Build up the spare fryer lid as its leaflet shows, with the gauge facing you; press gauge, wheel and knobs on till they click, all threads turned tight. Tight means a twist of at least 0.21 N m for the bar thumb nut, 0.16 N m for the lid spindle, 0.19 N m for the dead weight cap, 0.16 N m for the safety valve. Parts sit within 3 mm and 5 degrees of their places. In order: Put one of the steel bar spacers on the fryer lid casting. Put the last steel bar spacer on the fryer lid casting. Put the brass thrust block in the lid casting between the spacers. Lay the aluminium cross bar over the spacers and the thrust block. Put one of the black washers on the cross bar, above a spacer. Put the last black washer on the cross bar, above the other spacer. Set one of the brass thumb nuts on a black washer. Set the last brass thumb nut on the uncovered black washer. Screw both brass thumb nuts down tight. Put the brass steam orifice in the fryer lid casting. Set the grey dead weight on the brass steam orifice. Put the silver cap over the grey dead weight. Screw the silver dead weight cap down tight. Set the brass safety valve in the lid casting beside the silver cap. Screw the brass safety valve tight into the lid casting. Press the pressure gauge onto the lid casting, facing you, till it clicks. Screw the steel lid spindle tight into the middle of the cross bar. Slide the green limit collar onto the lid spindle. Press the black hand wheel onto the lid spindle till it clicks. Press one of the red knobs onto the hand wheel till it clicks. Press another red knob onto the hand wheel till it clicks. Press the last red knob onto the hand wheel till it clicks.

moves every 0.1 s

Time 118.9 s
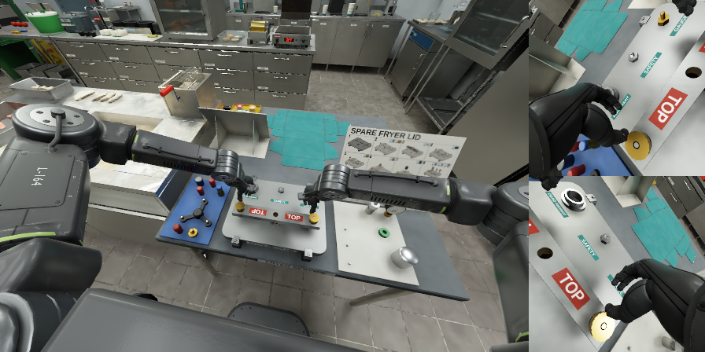C549 R541634324502596472492528596031t511522603i520566605m505565605r491533556l482533550e607565278 L484634335488596475459473413032t510479604i520435605m505435605r492466555l482467550e415549307

R509499498t496490501 L508499493t507510501
R509499496t497489501 L507499491t507511501
R509499495t498488501 L506500490t506513501
R508500493t499487501 L504500489t504514501
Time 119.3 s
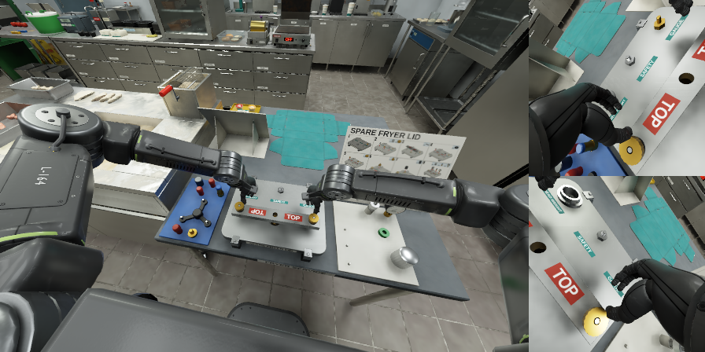C549 R543634324502596473492527596034t508519604i520566605m505565605r491533556l482533550e608564276 L486633333488596475459472413033t517481604i520435605m505435605r492466555l482467550e416549307

R506500492t500486501 L502500490t502515501
R504500491t502487500 L501500490t499515501
R502499491t504489500 L499500491t496513500
R501499491t505492500 L497500491t494509500
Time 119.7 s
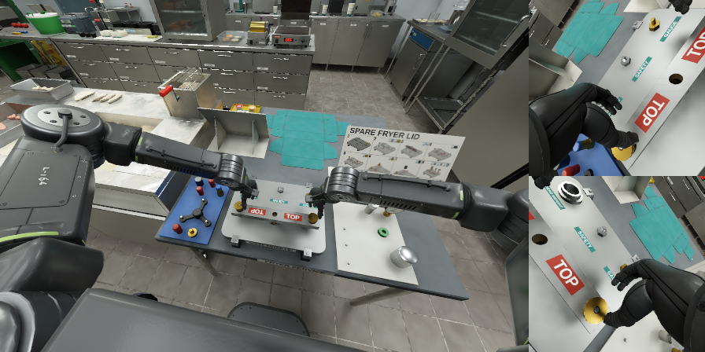C549 R545634322502596473492527596044t507508604i520566605m505565605r491533556l482533550e609565275 L487634331488596475459473413046t519494605i520435605m505435605r492466555l482467550e416550308

R500499492t506495500 L496500492t493505499
R499500492t507499500 L495500493t494500499
R498500493t506503500 L495500494t495497500
R497500493t505505500 L494500495t495495500
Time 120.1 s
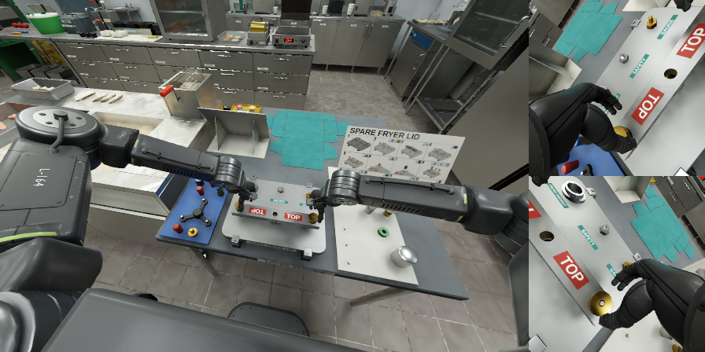C549 R545634320502596473492527596047t512506604i520566605m505565605r491533556l482533550e610565274 L486634329488596475459473413048t514495604i520435605m505435605r492466555l482467550e414550308

R496499493t504506500 L493499496t495494500
R494499494t504506501 L492499498t496493500
R493500495t504506501 L492499499t498492500
R492500497t504506500 L492500501t499492500
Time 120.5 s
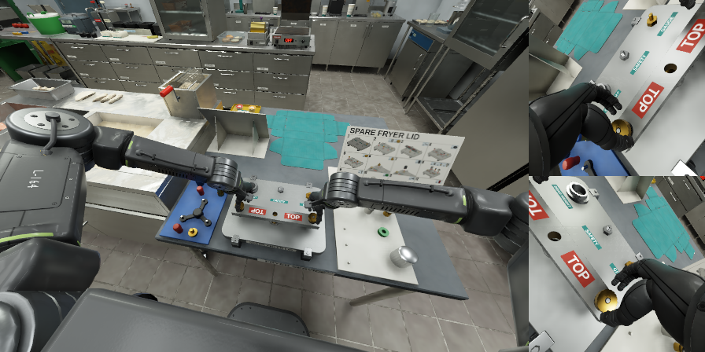C549 R543634319502596473492527596044t512509605i520566605m505565605r491533556l482533550e610565275 L483634328488596475459473413044t512491605i520435605m505435605r492466555l482467550e412550307

R492500498t505507500 L493500502t499492499
R491499500t505507500 L493500504t498492499
R491499501t505508500 L493500505t498491499
R492499503t504509499 L494500507
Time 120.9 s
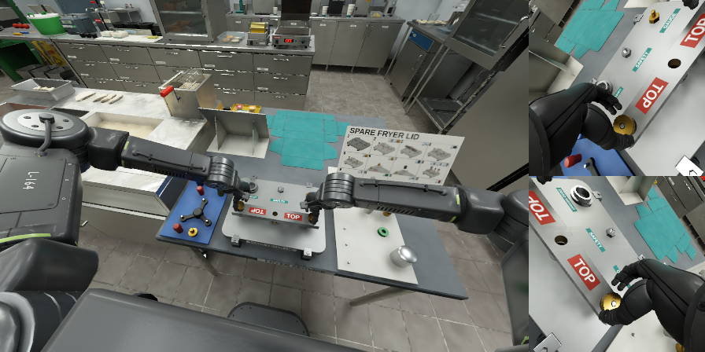C549 R541634318502596473492528596043t514510605i520566605m505565605r491533556l482533550e609566276 L481634329488596475459473413043t513490605i520435605m505435605r492466555l482467550e410550306

R493500504 L496500507t497490499
R494500506t501509499 L498500508t498489499
R495499507t499509499 L499499508
R497499507t498509499 L501499508t502489499
